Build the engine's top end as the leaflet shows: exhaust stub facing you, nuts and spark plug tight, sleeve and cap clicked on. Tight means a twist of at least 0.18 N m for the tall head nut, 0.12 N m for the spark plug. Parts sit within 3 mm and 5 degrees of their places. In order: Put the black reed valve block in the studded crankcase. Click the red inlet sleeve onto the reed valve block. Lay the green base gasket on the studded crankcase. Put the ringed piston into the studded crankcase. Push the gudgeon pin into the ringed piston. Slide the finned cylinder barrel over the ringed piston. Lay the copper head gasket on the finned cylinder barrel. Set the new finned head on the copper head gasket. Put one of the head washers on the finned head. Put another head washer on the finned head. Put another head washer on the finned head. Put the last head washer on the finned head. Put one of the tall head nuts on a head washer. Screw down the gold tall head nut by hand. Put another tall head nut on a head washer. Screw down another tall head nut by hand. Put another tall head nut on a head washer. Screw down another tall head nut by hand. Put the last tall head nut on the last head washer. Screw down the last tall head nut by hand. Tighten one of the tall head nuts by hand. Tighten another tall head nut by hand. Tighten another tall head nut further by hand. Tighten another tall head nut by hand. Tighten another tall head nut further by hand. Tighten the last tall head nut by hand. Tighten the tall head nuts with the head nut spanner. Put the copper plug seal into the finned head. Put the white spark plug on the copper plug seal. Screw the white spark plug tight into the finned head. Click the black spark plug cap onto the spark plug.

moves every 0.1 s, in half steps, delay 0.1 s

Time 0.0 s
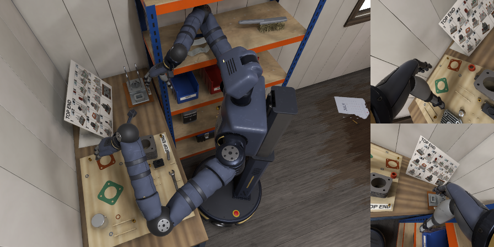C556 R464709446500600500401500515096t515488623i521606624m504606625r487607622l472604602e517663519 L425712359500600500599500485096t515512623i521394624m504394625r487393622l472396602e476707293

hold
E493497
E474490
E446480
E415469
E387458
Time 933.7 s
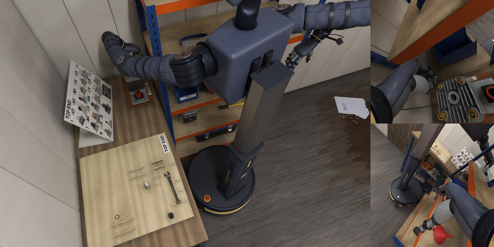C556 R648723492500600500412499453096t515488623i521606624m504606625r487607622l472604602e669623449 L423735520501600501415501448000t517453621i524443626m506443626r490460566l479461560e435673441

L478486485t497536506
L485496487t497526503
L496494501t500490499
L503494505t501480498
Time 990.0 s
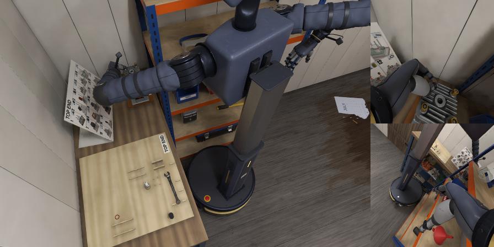C556 R647723491500600500412500452096t515488623i521606624m504606625r487607622l472604602e669623449 L404737511540567563584501446000t518462623i516445625m507455563r490457556l478458551e421668400

hold
hold
Lt501478491i505524489l501500500
Lt500499500i500501500l501500500
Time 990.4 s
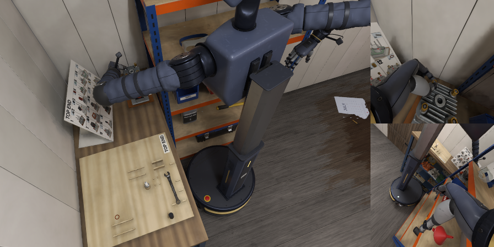C556 R647723491500600500412500452096t515488623i521606624m504606625r487607622l472604602e669623449 L404737511540567563584501446000t517463624i516444626m507455563r490457556l478458551e421668400

Lt500501500i500499500l501500500
Lt500501499i500498499l500499500
Lt500501499i500498499l499500500
Lt499506499i499494499m500500502r500501502l500501501
Lt498511500i499488499m500503504r500502506l501502505
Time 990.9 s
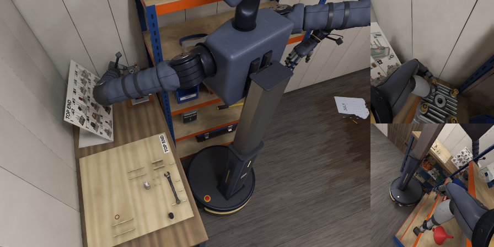C556 R647723491500600500412500452096t515488623i521606624m504606625r487607622l472604602e669623449 L404737511540567563584500446004t518467624i516440626m507455563r490457556l477457551e421668400

Lt498509501i499490500m500500505r500501504l501501503
Lt499504501i500495501m500500504r500503504l501502505
Lt499500500i500500501m499500506r500502504l500500503
Lm499500503
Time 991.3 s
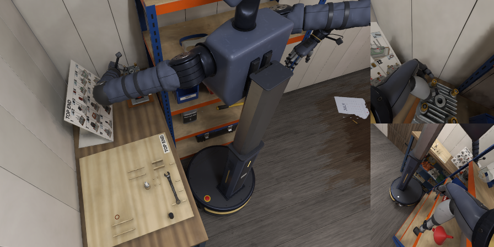C556 R647723491500600500412500452096t515488623i521606624m504606625r487607622l472604602e669623449 L404737511540567563584500446018t516476624i515430625m507456567r490458560l478459554e421668400

Lm500500502l500500502
Lm500500502r500500502
hold
Lm500500502r500499501l501500501
Lm500500502r500499501
Ll501501501
hold
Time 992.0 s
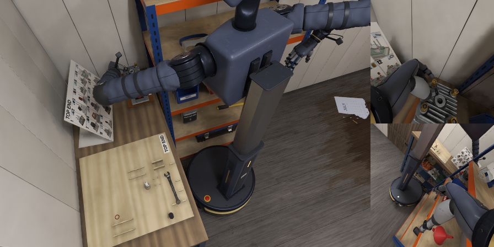C556 R647723491500600500412500452096t515488623i521606624m504606625r487607622l472604602e669623449 L404737511540567563584500446017t515476624i515430626m506457574r490460566l479460559e421668400

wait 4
Le503506497
Le503510497
Le503512497
Le505514495
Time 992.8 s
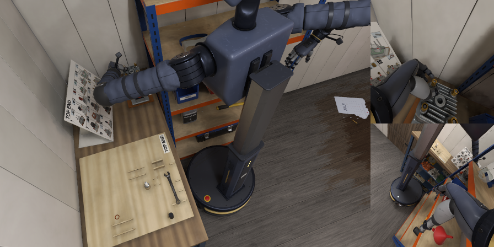C556 R647723491500600500412500452096t515488623i521606624m504606625r487607622l472604602e669623449 L404737511540567563584500446017t515476624i515430626m506457574r490460566l479461560e422669399

Le506516492
L500500500e508520490
Le510526490
Le514532489
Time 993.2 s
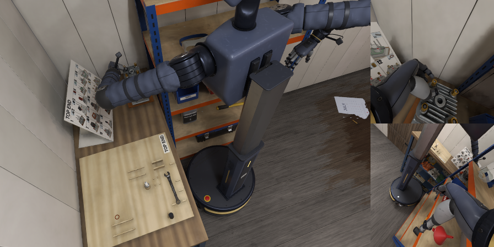C556 R647723492500600500412500452096t515488623i521606624m504606625r487607622l472604602e669623449 L404737511540567563584500446017t515476624i515430626m506457574r490460566l479461560e423672398

Le518536490
L500500500e522540489
Le524544490
Le527548494
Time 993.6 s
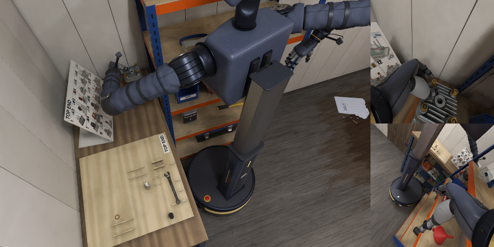C556 R647723491500600500412500453096t515488623i521606624m504606625r487607622l472604602e669623449 L404737511540567563584500446017t515476624i515430626m506457574r490460566l479461560e427680395

Le532550495
Le535550500
Le538552504
L500500500500500500500e539548507
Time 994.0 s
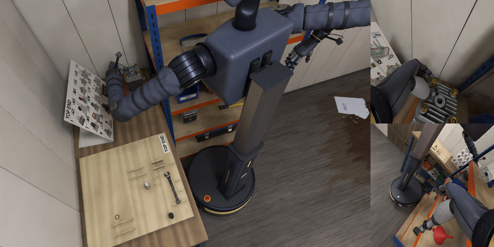C556 R647723491500600500412500452096t515488623i521606624m504606625r487607622l472604602e669623449 L404737511541567562584500445017t515476624i515430626m506457574r490460566l479461560e433690394

Le524528505
hold
hold
hold
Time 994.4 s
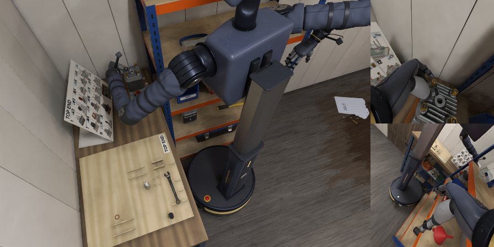C556 R647723492500600500412500452096t515488623i521606624m504606625r487607622l472604602e669623449 L404737511541567562584500445017t515476624i515430626m506457574r490460566l479461560e439696395

L500502498500492500500
L501502498500486500500
hold
L500498500
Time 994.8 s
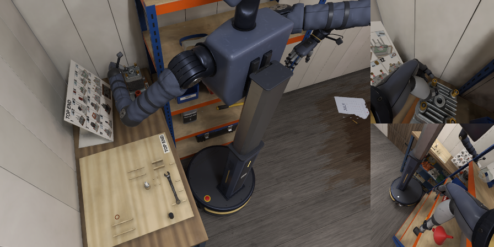C556 R647723491500600500412500452096t515488623i521606624m504606625r487607622l472604602e669623449 L404737511537567565587500451017t515476624i515430626m506457574r490460566l479461560e440698395

hold
hold
hold
hold
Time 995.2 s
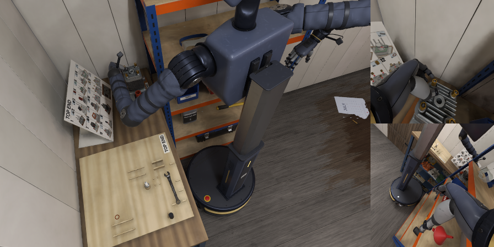C556 R647723492500600500412500452096t515488623i521606624m504606625r487607622l472604602e669623449 L404737511537567565587500451017t515476624i515430626m506457574r490460566l479461560e440698394

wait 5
Lt500496500i500507499
hold
Li501506500
Lt500497500i501504500
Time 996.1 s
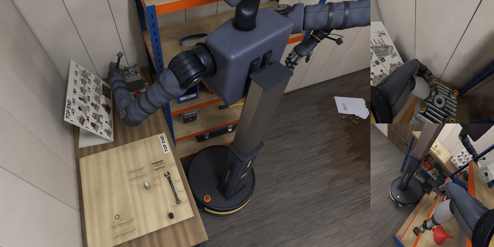C556 R647723491500600500412500452096t515488623i521606624m504606625r487607622l472604602e669623449 L404737511537567565587500451012t515473624i515435625m506457574r490460566l479461560e440698394

Lt500497500i501505500
Lt500497500i500505500
Lt500496500i500505500
Li499500500
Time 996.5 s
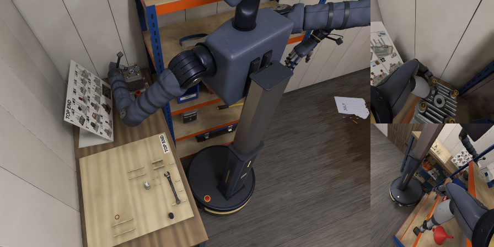C556 R647723491500600500412500452096t515488623i521606624m504606625r487607622l472604602e669623449 L404737511537567565587500451006t515470624i516440626m506457574r490460566l479461560e440698394

Lt500496500
Lt499500500i500502499
Lt501486495i503518493m500500498r500500498l500500499
Lt503471487i506533484m500500497r500500497l500500497
Lt505461478i509541474m500500497r500500497
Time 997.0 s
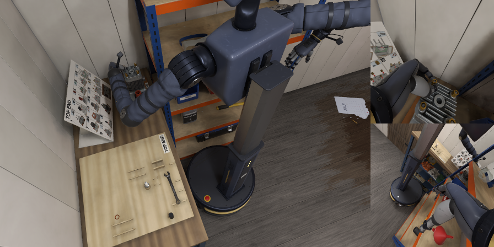C556 R647723492500600500412500452096t515488623i521606624m504606625r487607622l472604602e669623449 L404737511537567565587500451001t515465624i516443625m506457573r490460565l479461559e440698394

Lm500500497r500500497l501499497
Lt505461478m500500497r500500497
Lm500500497r500500497l501499498
Lm500500497r500500497l500500498
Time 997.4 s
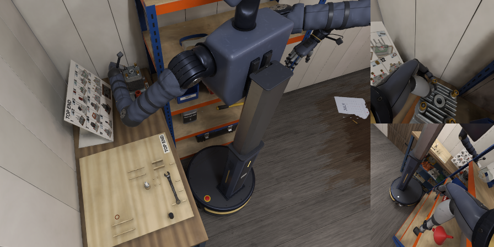C556 R647723491500600500412500452096t515488623i521606624m504606625r487607622l472604602e669623449 L404738511536567565587500451000t516464623i516443625m507456570r491460562l479460556e440698394

L500498500500500500500
Lm500500497r499500497l500499498
hold
Lm499500497r499499498l501499498
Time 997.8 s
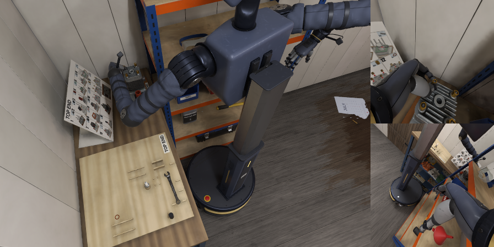C556 R647723491500600500412500452096t515488623i521606624m504606625r487607622l472604602e669623449 L404738511536567565587500451000t516464623i516443625m507456567r491460559l478460554e440698394

hold
Lm499500497l500499498
hold
Lm499499498r500498499
L502498500500504500500
L500498502500512500500
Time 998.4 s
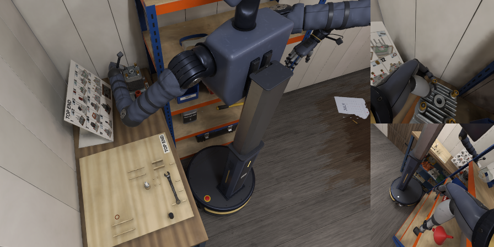C556 R647723491500600500412500452096t515488623i521606624m504606625r487607622l472604602e669623449 L404738511536567565587500451000t516464623i517443625m507455562r490458556l477458551e440698394

L498500500500518500500
L498500500500520500500e479476509
L500498502500514500500
L500498500
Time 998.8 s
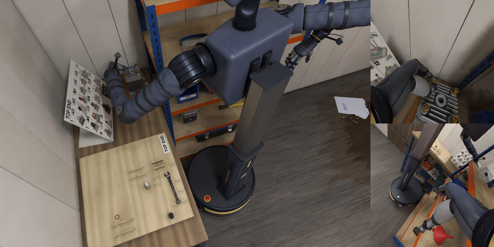C556 R647723491500600500412500452096t515488623i521606624m504606625r487607622l472604602e669623449 L404738511544567560581500441000t516464623i516443625m506455562r490457556l477458551e437695396

hold
L500498500500502500500
hold
hold
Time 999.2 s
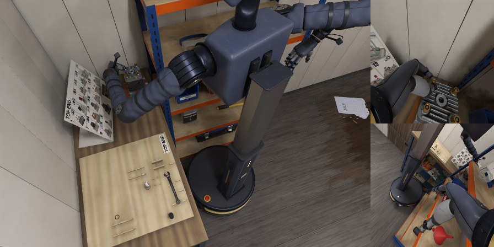C556 R647723491500600500412500452096t515488623i521606624m504606625r487607622l472604602e669623449 L404738511545567559580500440000t517462623i517445624m507455562r490457556l477458551e436694396

Lt505462479i508539475
hold
hold
L501498506t504463479i508541473
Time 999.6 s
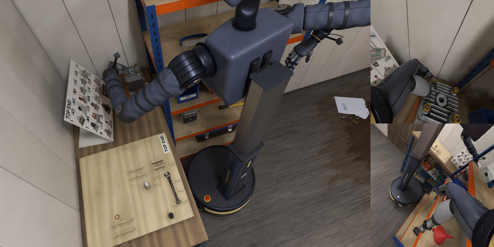C556 R647723491500600500412500452096t515488623i521606624m504606625r487607622l472604602e669623449 L404737511545567559580500440000t517461623i517443625m507455562r490457556l476458551e436694396

hold
hold
R499500504
L504506509t503464479
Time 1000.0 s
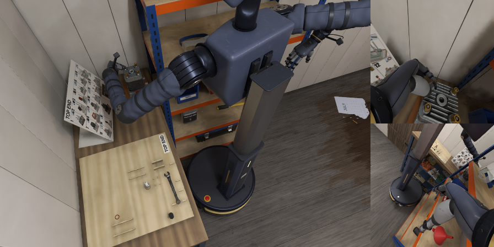C556 R647723491500600500412500452096t515488623i521606624m504606625r487607622l472604602e669623449 L404736510545567560580501440000t518462623i517443626m507455562r490457556l476458551e436694396

hold
L502506508500502498500
L502506508498510498500
L502506510498516500500t503462478
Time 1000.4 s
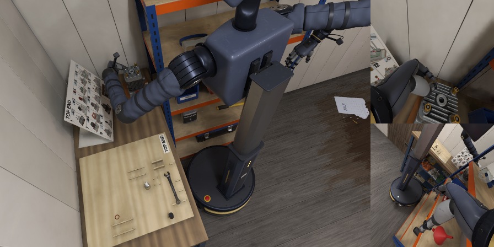C556 R647723491500600500412500452096t515488623i521606624m504606625r487607622l472604602e669623449 L404736511546567559579500439000t518463623i517443626m507455562r490457556l477458551e436694396

L500506510500518500500
L502506508500518500500
Lt503462478i508539474e497498515
hold
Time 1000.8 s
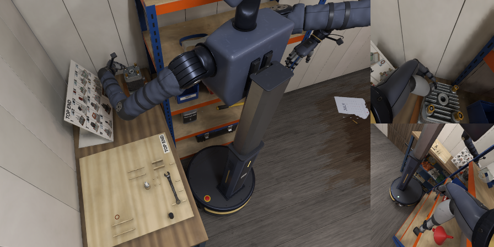C556 R647723491500600500412500452096t515488623i521606624m504606625r487607622l472604602e669623449 L404736511552567553571501430000t519462623i517446625m507455562r490457556l477458551e436694400

hold
L510508508t500469481
Lt500468481i509541472
Lt495482491i505526486m500501500l501500501
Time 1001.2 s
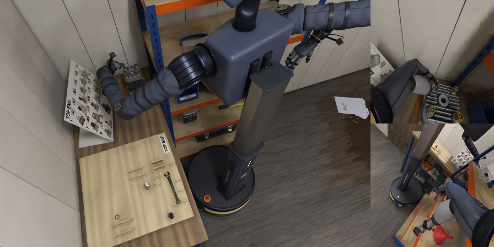C556 R647722491500600500412500453096t515488623i521606624m504606625r487607622l472604602e669623449 L403735511552566554571502430000t528445616i517451623m507454563r490457556l477458551e435693400

L514512499t492510506i500501499m500500502r500500501
L517508492498504499500t489522513i499489504l500500501
L514506491t491522511i499488503
L509508496t489517507i499490502
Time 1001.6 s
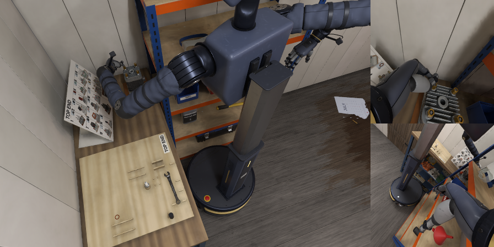C556 R647723491500600500412500453096t515488623i521606624m504606625r487607622l472604602e669623449 L403735512553566553570501429000t531446616i517450623m507454565r490458557l476458552e435693401

Lt491512503i499491501r500501501l501501500
Lt492518503i498482501m500502504r500502504l502501503
R497500503 Lt494516503i497479502m500500504r500501503l502503503
Lt495513503i497482501m500501506r500501506l501501503
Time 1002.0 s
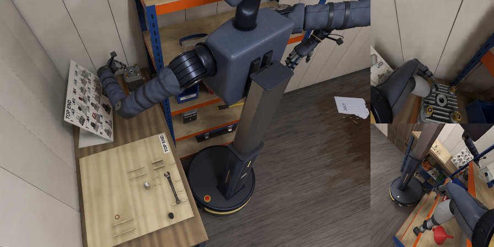C556 R647723491500600500412500453096t515488623i521606624m504606625r487607622l472604602e669623448 L404736512553567552570500429006t520467622i516435625m507456567r490459559l478459553e435693401

Li500497500m499501505l501502503
Lt498503501i500503500m499501504r500500504l501501503
Lt499502500i501505500
Li500503500m500500502r500500502l500500502
